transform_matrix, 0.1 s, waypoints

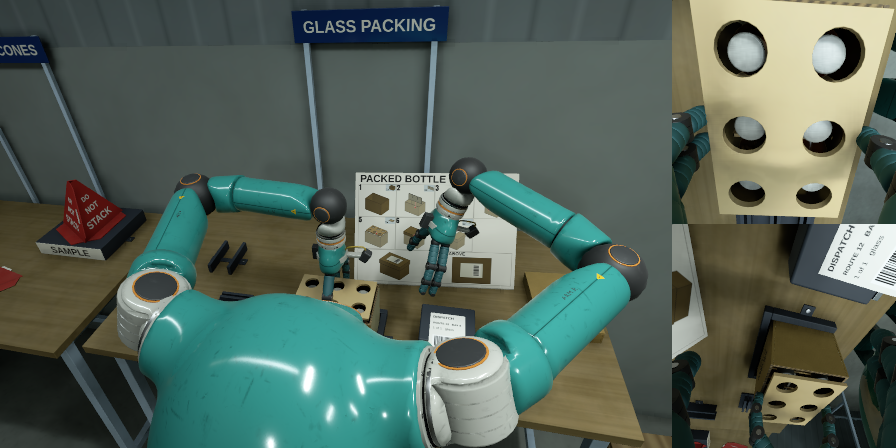R 428 -109 1034, -15 33 -93, -90 -43 -1, 126, tips 0 -75 145, 12 74 147, -12 74 147. L 338 62 988, 0 1 -100, -99 -11 0, 111, tips 0 65 146, 12 -63 147, -12 -63 147. Base. Camera -331 -223 1681, 76 31 -57, 33 -94 -6
right matrix: 0.403 -0.903 -0.152 0.428 -0.838 -0.430 0.335 -0.109 -0.367 -0.008 -0.930 1.034; gripper: 0.126; thumb: 0.000 -0.075 0.145; index: 0.012 0.074 0.147; middle: -0.012 0.074 0.147
left matrix: 0.110 -0.994 -0.001 0.338 -0.994 -0.110 0.008 0.062 -0.008 0.000 -1.000 0.988; gripper: 0.111; thumb: 0.000 0.065 0.146; index: 0.012 -0.063 0.147; middle: -0.012 -0.063 0.147
base: 0.000 0.000 0.000

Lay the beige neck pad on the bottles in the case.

right matrix: 0.403 -0.903 -0.152 0.428 -0.838 -0.431 0.335 -0.109 -0.367 -0.008 -0.930 1.034; middle: -0.012 0.073 0.146
left matrix: 0.103 -0.995 -0.007 0.338 -0.995 -0.103 0.001 0.061 -0.002 0.007 -1.000 0.985; gripper: 0.096; thumb: 0.000 0.052 0.148; index: 0.012 -0.053 0.148; middle: -0.012 -0.055 0.149
